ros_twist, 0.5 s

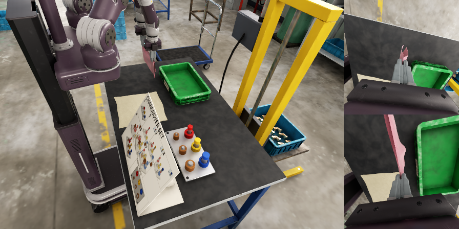R 403 128 1007, 1 1 -100, 99 -11 0, 3. L 424 337 1005, 1 0 -100, 99 -10 1, 3. Base. Camera -39 -921 1660, 36 62 -70, 89 -45 5

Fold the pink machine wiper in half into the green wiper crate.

right_twist: {linear: {x: 0.022, y: -0.015, z: 0.000}, angular: {x: 0.02, y: -0.02, z: 0.00}}
right_gripper: {position: 0.000}
left_twist: {linear: {x: 0.023, y: -0.017, z: 0.001}, angular: {x: 0.00, y: 0.00, z: 0.00}}
left_gripper: {position: 0.000}
cmd_vel: {linear: {x: 0.000, y: 0.000}, angular: {z: 0.000}}
